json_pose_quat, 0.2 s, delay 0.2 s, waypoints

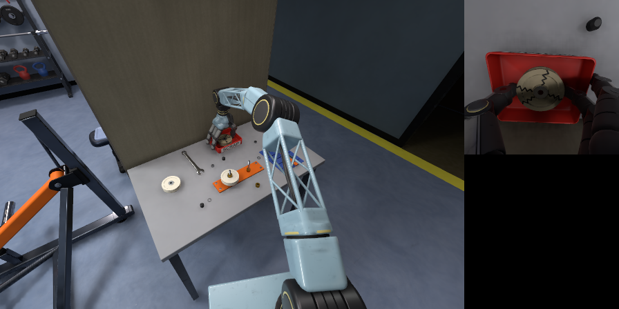R 954 96 35, 0 0 -100, -43 90 0, 83, tips 0 -57 176, 30 95 176, 0 50 178, -30 95 176. Camera 22 191 788, 72 -11 -69, -15 -99 0
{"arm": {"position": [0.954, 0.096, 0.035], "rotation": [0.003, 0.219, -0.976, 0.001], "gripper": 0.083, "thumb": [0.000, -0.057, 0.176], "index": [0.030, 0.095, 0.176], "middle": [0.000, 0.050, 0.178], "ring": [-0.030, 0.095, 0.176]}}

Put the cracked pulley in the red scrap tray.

{"arm": {"position": [0.954, 0.096, 0.029], "rotation": [0.001, 0.214, -0.977, 0.001], "gripper": 0.071, "thumb": [0.000, -0.058, 0.176], "index": [0.030, 0.094, 0.176], "middle": [0.000, 0.051, 0.178]}}
